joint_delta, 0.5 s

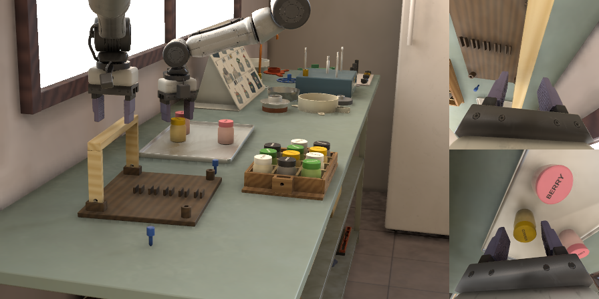R joints 2 9 -31 74 10 -72 57, 348 -142 76, 0 0 -100, -48 -88 0, 58. L joints -13 54 -45 114 26 -65 -18, 198 310 179, 0 0 -100, 93 36 0, 55. Torso joints 672. Base. Camera -806 1523 539, 50 -83 -27, -85 -52 2

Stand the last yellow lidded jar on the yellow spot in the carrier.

R504494499475498518498475 B500500500
